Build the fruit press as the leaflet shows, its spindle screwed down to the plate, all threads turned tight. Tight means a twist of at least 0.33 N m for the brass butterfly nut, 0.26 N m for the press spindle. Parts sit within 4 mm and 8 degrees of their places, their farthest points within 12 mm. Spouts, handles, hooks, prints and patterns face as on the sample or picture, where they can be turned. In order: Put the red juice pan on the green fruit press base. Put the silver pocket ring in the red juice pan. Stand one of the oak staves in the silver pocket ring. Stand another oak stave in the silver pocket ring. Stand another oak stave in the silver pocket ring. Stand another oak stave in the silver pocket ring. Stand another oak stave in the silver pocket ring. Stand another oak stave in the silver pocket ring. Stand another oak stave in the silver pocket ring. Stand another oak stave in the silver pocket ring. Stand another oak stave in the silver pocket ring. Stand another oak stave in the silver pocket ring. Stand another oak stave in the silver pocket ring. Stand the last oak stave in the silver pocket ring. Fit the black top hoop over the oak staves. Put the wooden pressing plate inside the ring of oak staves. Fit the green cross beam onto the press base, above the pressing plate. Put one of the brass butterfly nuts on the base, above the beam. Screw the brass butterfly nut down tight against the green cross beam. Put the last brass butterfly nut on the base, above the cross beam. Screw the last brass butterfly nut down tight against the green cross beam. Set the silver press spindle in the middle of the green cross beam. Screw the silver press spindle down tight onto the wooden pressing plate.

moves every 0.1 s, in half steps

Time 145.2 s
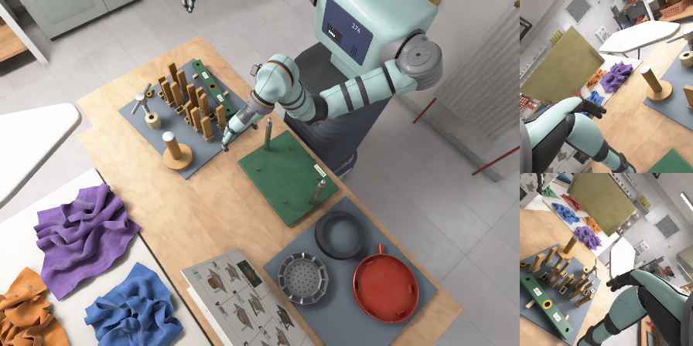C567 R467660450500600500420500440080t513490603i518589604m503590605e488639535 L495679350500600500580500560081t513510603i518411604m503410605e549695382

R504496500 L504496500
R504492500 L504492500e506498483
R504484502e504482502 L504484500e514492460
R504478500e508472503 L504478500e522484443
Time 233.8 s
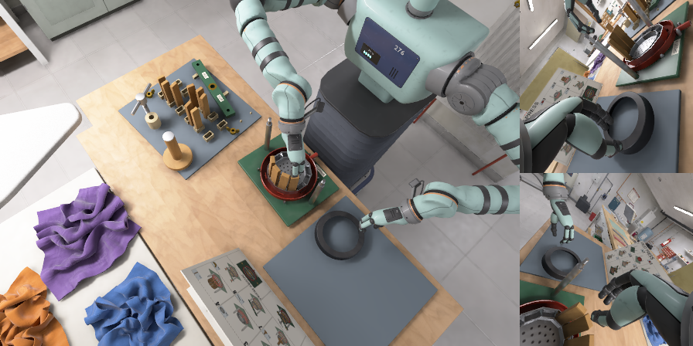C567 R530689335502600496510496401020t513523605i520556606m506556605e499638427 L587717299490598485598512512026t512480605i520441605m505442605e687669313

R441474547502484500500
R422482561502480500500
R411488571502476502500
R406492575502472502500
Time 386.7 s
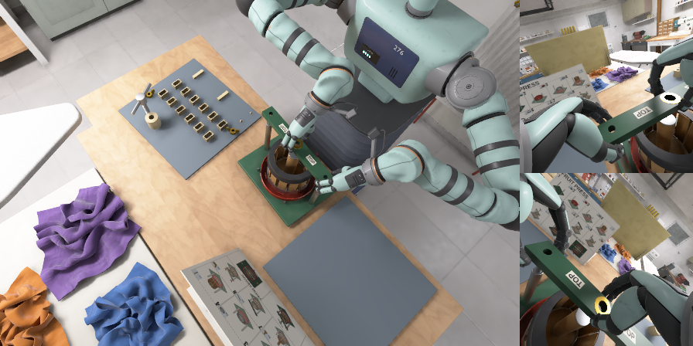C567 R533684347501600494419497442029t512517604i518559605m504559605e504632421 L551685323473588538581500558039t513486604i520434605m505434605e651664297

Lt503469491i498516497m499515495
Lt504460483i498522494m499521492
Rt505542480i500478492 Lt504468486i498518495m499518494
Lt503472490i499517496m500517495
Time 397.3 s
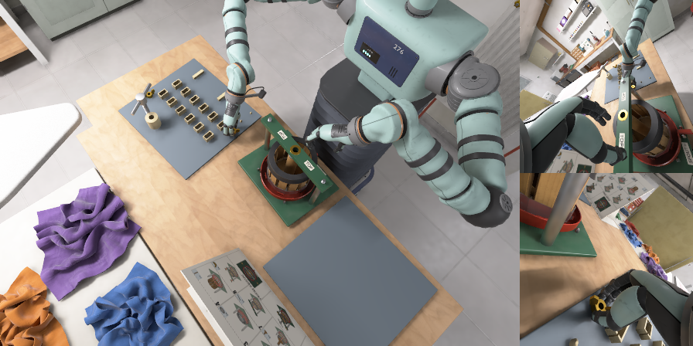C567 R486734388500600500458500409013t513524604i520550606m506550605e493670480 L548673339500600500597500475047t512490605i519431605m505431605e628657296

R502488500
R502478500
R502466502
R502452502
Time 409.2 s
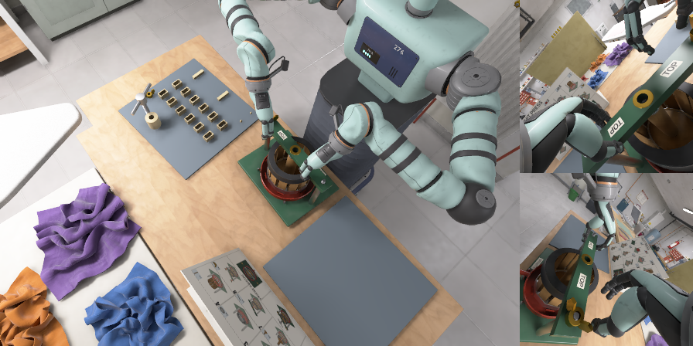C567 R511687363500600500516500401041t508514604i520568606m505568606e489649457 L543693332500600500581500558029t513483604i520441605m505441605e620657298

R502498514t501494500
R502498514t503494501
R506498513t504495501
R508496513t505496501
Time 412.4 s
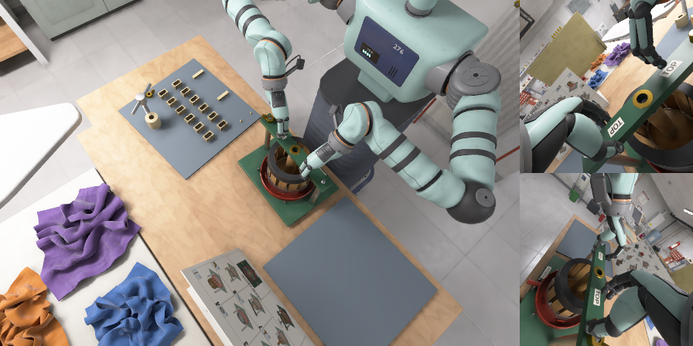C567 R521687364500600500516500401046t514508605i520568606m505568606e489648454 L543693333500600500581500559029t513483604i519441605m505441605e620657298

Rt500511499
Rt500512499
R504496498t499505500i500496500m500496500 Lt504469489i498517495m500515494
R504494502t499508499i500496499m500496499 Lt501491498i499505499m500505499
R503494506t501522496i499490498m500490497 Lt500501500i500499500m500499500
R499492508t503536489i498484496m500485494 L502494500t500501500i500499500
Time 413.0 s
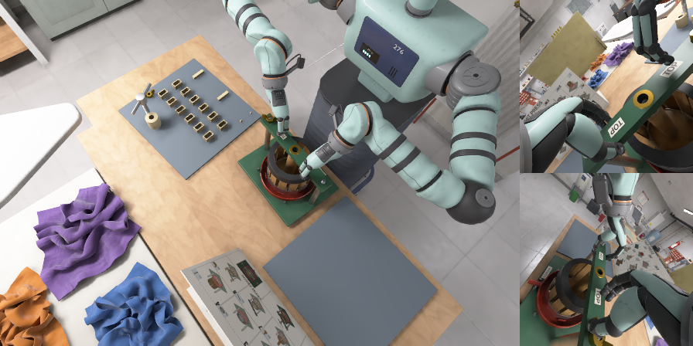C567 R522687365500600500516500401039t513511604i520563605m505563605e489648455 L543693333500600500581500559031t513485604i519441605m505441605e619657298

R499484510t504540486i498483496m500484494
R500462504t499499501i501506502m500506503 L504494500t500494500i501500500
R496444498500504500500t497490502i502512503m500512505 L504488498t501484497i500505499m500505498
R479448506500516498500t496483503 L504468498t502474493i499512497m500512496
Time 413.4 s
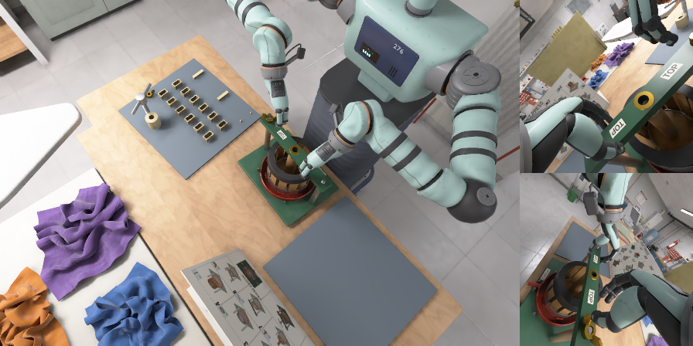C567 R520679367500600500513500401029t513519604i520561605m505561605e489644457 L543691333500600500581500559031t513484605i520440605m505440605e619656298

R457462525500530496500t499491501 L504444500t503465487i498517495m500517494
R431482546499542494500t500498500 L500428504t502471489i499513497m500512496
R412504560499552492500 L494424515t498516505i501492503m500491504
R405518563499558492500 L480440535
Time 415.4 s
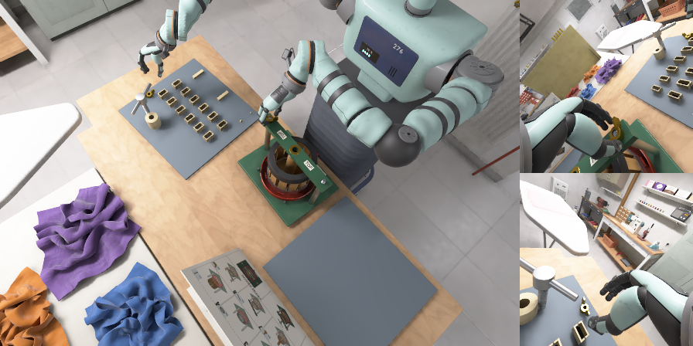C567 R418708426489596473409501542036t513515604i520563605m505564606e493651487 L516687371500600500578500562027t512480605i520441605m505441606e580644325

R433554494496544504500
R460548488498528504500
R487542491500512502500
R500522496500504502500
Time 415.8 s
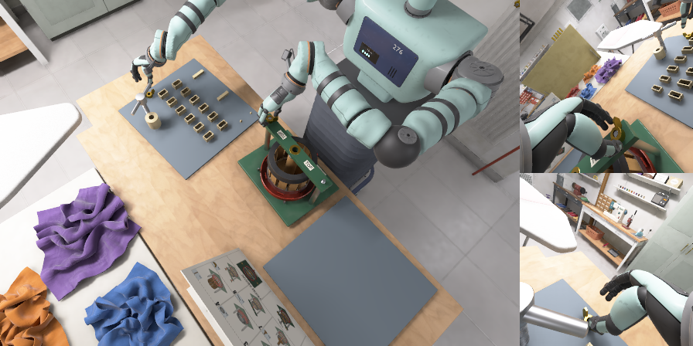C567 R410718425483595474418501557036t513515604i520563605m505564606e490659474 L516687370500600500578500562027t512480605i520441605m505441606e580644325

hold
hold
L502498500
hold
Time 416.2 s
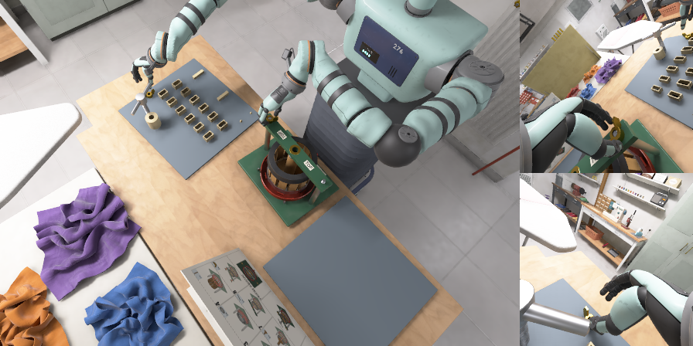C567 R410719424483595474418501557036t513515604i520563605m505564606e490659473 L516687371500600500578500562027t512480605i520441605m505441606e580644325

hold
hold
hold
R506494499 L506496499
hold
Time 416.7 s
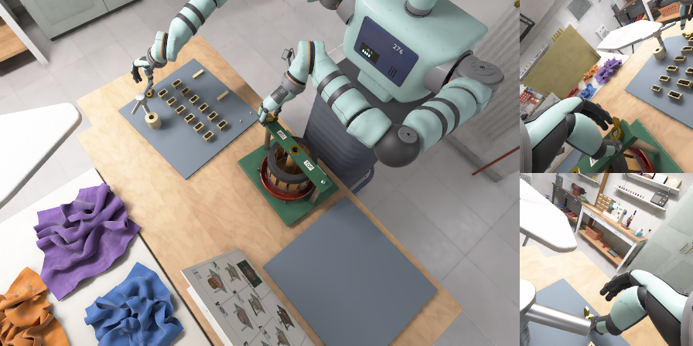C567 R410719424483595474418500557036t513515604i520563605m505564606e490659473 L516687371500600500578500562027t512480605i520441605m505441606e580644325

R504494498
hold
hold
Lt500499500i500501500m500501500
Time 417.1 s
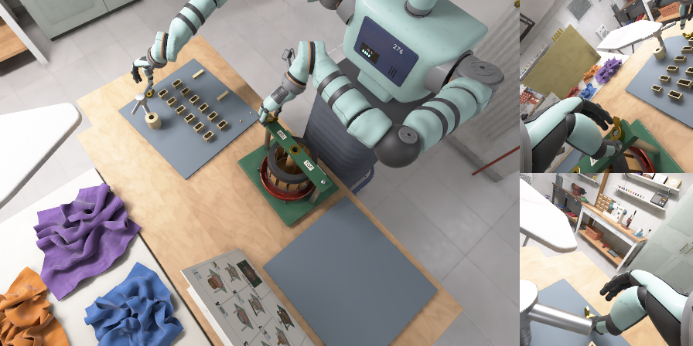C567 R410719424483595474418500557036t513515604i520563605m505564606e490659473 L516687370500600500578500562027t512480605i520441605m505441606e580644325

L502498500500510500500
L502498500500524500500
L504498498500534500500
L504498498500538500500e518546478
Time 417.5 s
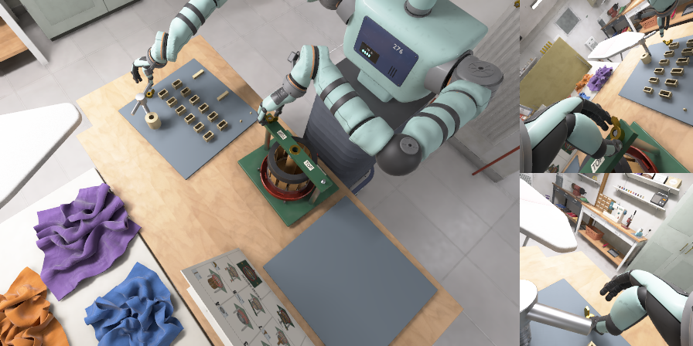C567 R410719424483595474418500557036t513515604i520563605m505564606e490659473 L516688370500600500589500546025t512479605i520442605m505442606e582648322

L502496500500540500500
L502498500500542500500
R504496502 L502498500500536500500
L502498500500528500500
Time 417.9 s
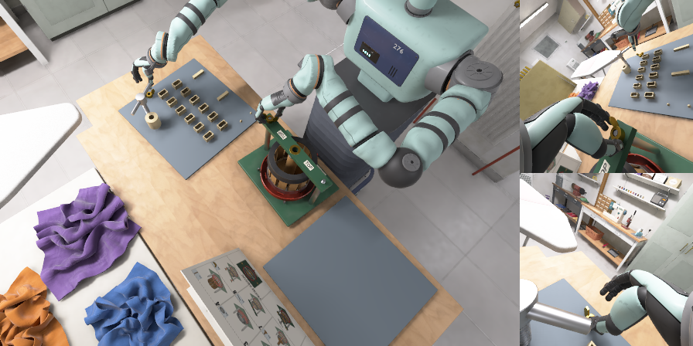C567 R410719424483595474418500557036t513515604i520563605m505564606e490659473 L515687370500600500598500521026t514480605i520442605m505442606e585656318

L502498500502524500500
L502498500502522500500
L502496500500522500500
L504498500500522502500t498499499
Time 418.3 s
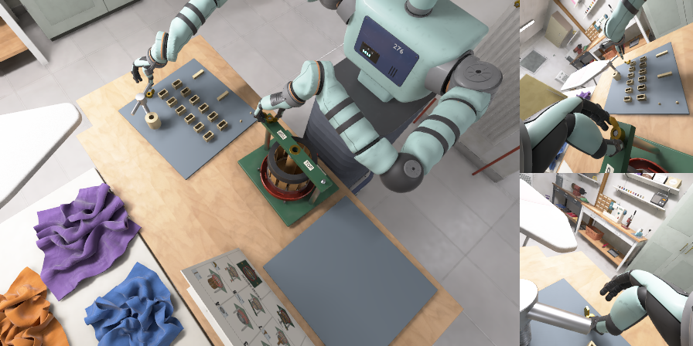C567 R410719424483595474418500557036t513515604i520563605m505564606e490659473 L515687370500600500600500502026t514480605i520442605m505442606e587659316

L504498500500522502500
L502496500500520500500
L502498500500512500500
Lt497498500
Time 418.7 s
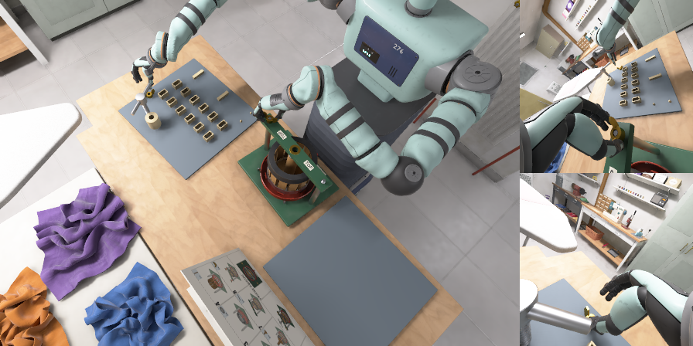C567 R410719424483595474418500557036t513515604i520563605m505564606e490659473 L515688370500600500600500490026t514481604i520441606m505442606e589662316

L504496500t496498500i501501500
hold
Lt495498499i501502499
Lt495497499
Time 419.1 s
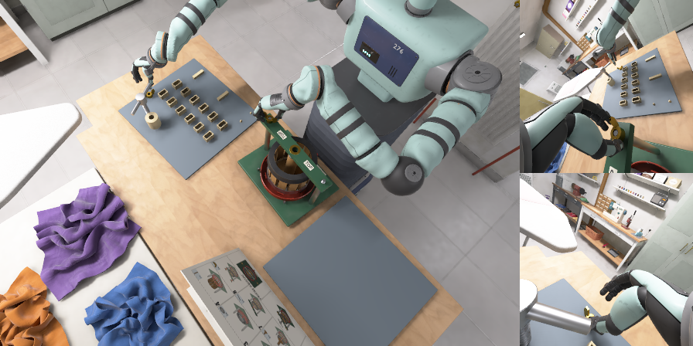C567 R410719424483595474418500557036t513515604i520563605m505564606e490659473 L515687370500600500600500491026t514480605i520441605m505442606e589662316

L504498500500502500500
hold
L502496500500506500500
L502496500500516500500i500502500
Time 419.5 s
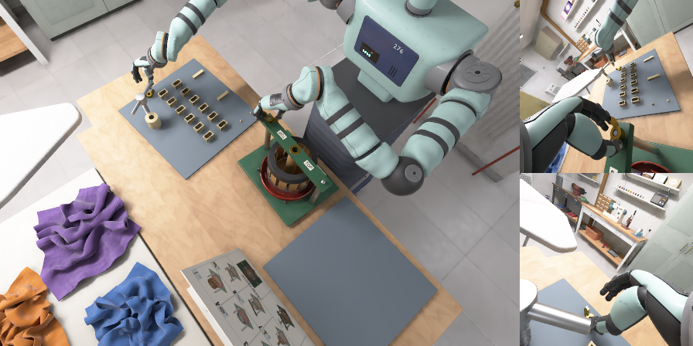C567 R410719424483595474418500557036t513515604i520563605m505564606e490659473 L515687370500600500599500487026t513480604i520442605m505442606e589662315

L502496500500524500500t495497499
L502496500500530500500
L502496500500532502500i500502500
L502498500500532502500e502522502
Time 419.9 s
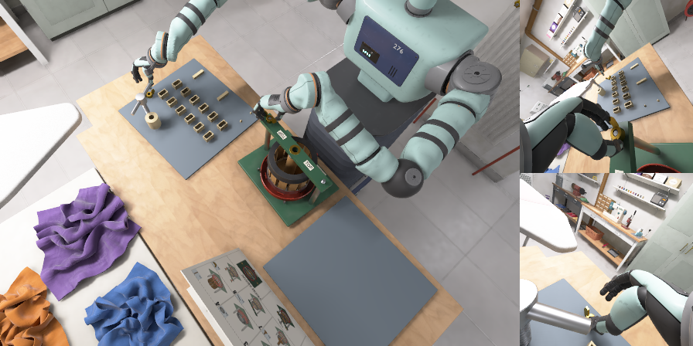C567 R410719424483595474418500557036t513515604i520563605m505564606e490659473 L515687370500600500595500468026t514480604i520441605m505442606e590664315

L502496500500532500500
L502498500500532500500
L502498500500528500500t493496499
L504496500500524500500t492496499
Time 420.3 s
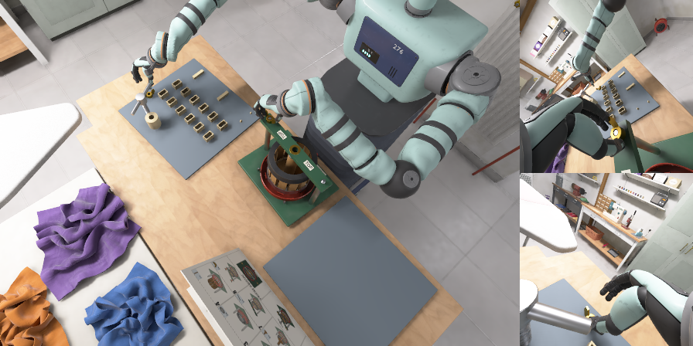C567 R410719424483595474418500557036t513515604i520563605m505564606e490659473 L515687370500600500585500447027t516481605i519441606m505442606e590667316

L504496500500516500500t490495499i501503500
L502498500500508500500
Lt489495499
Lt488495498i502504499
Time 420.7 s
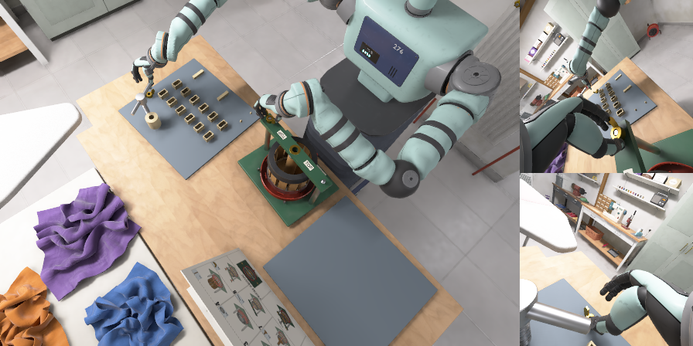C567 R411718424482595474418500557036t513515604i520563605m505564606e490659473 L515687370500600500582500443026t516480605i519441606m505442606e589667316

hold
Lt487494498
Li502504499
L504498500500508500500t486494498
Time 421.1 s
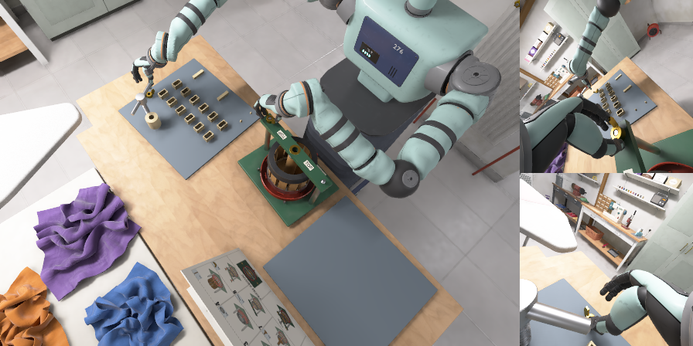C567 R410719424483595474418500557036t513515604i520563605m505564606e490659473 L515687370500600500582500443026t515480605i520441606m505442606e589667316

L504498500500514500500t486494497i501505499
L502498502502518500500t486494497
L502498502502520500500t485494497
L504498500500514500500t485493497
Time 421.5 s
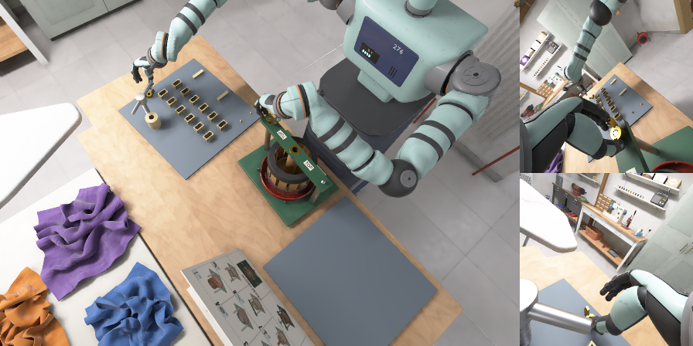C567 R410719424483595474418500557036t513515604i520563605m505564606e490659473 L515687371500600500575500434027t515481605i519441605m505442606e589668317

hold
Lt484492496i502505498
hold
Lt483492496
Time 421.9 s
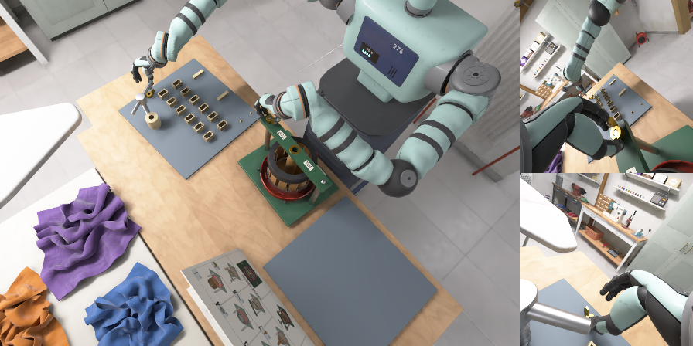C567 R410719424483595474418500557036t513515604i520563605m505564606e490659473 L515688370500600500575500434026t515480604i519441605m505442606e589668317

L504496500500506502500i502506499
Lt494494499i501502500m500502499
L502496500500504500500t497489497i500505499m500505498
R502506502 L502496500500494500500t497492498i500503499m500503498
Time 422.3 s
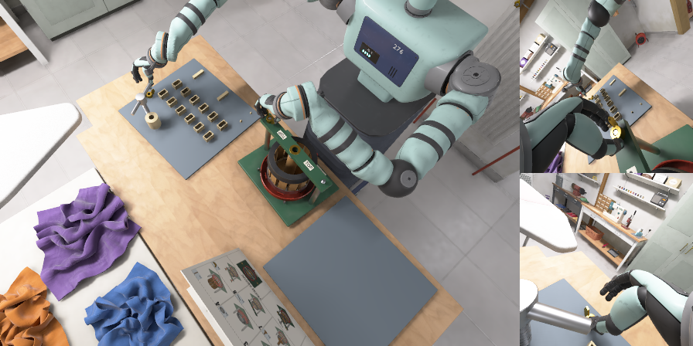C567 R410719424482595474418500557036t513515604i520563605m505564606e490659473 L515688370500600500575500434024t516479604i519441605m505445604e589668317

R498520504500498502500 L504496500500482500500t497500499i500498500m500496500
R498528504 L504494500500472500500t497508500i501493500m500489501
R502530504 L502494500500466500500t497510500i501492500m500488501e502494496
R504520502 L504494500500460500500t498511501
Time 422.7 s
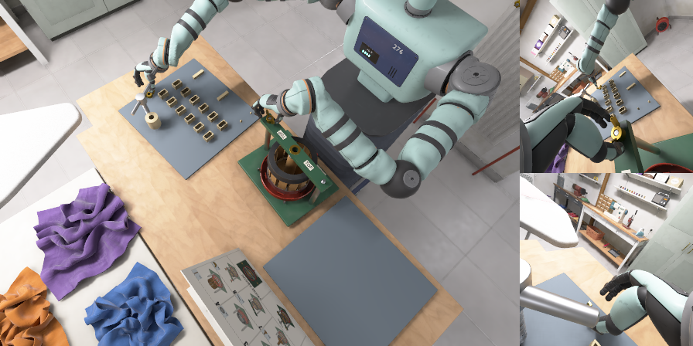C567 R410726425482595474418500557036t513515604i520563605m505564606e490662473 L515687370500600500588500453039t513486604i520434605m505435605e590667316

R504506500 L506494499500456500500t499506500
L506476499500466500500t500502500
L504452500
L515438488500496500500
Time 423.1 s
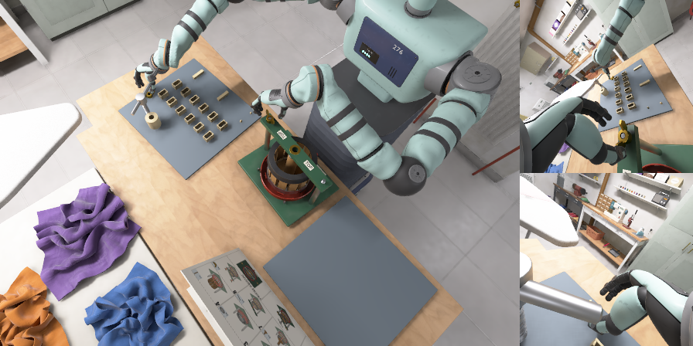C567 R410726425482595474418500557036t513515604i520563605m505564606e490663472 L515680370501600500596499471044t513489604i520432605m505432605e589660315

L532438466500496500500
L554450441500496500500
R504494500502500500500 L573466419500494500500e577494449
L584480408500492500500
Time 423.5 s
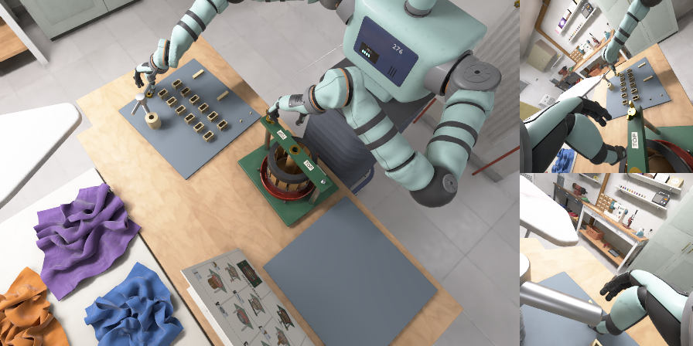C567 R410726425482595475418500557036t513515604i520563605m505564606e490663472 L525672358500600500597500475044t513489604i520432605m505432605e600654306

L588488403500492500500
R504498500 L588494405500494498500
L586494406500494498500e613506469
L586494406500492498500e614506479
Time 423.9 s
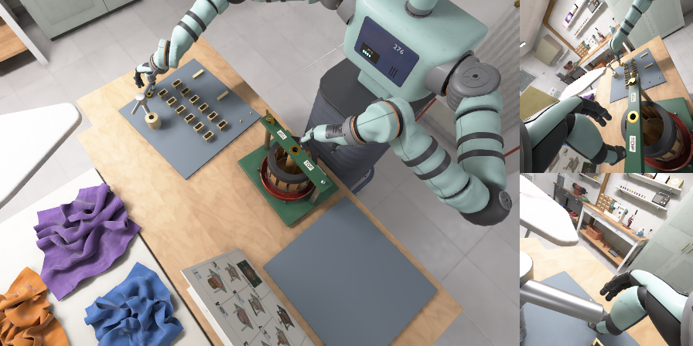C567 R410726425482595475418500557036t513515604i520563605m505564606e490663472 L546670334499600500598501481044t513489604i520432605m505432605e625654297

L588496403500492498500e614502491
L588496403500492498500
L588496403500492498500
L588500405500492498500
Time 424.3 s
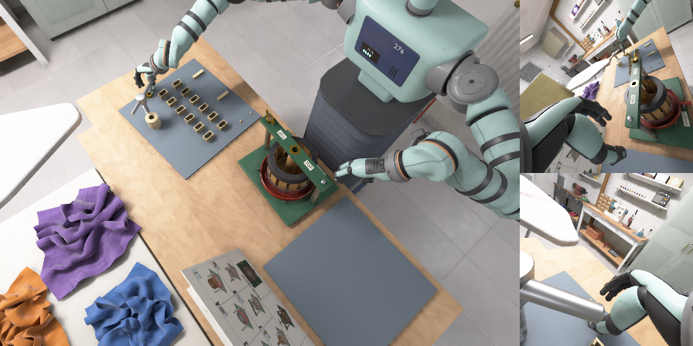C567 R410726425482595475418500557036t513515604i520563605m505564606e490663472 L565669313500600501599500488044t513489604i520432605m505432605e651653296

L586502404500492498500
L580512410498492498500e588490528
L571524421498494500500
L552536444500496498500
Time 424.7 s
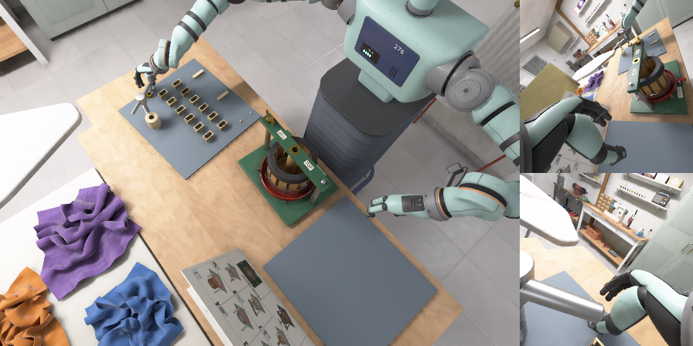C567 R410726425482595475418500557036t513515604i520563605m505564606e490663472 L581673295499600500600501493044t513489604i520432605m505432605e671651303

L529546471500496498500
L511538491
L504514500
L502500502
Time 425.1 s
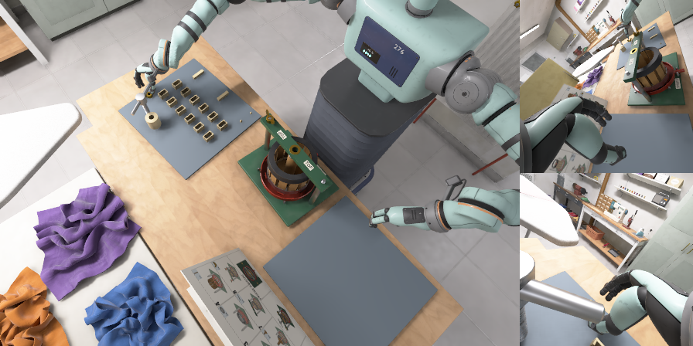C567 R410726425482595475418500557036t513515604i520563605m505564606e490663472 L583680293500600501600500494044t513489604i520432605m505432605e675652304

hold
hold
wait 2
R500498502 L500498502
hold
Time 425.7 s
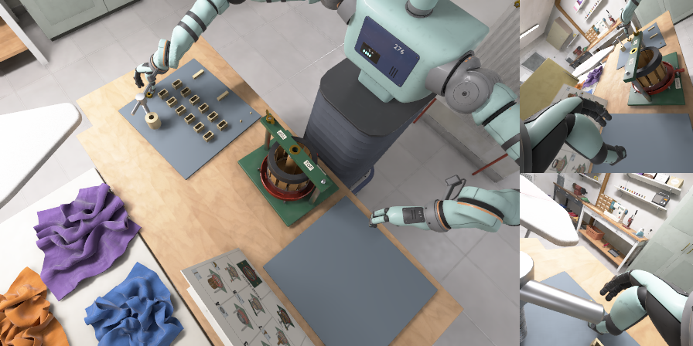C567 R410726425482595475418500557036t513515604i520563605m505564606e490663471 L583680293500600500600500494044t513489604i520432605m505432605e675652304

hold
R502500502t500501500i500499500m500499500
R502512502t500506500i500495500m500495500
R502526502498500500500
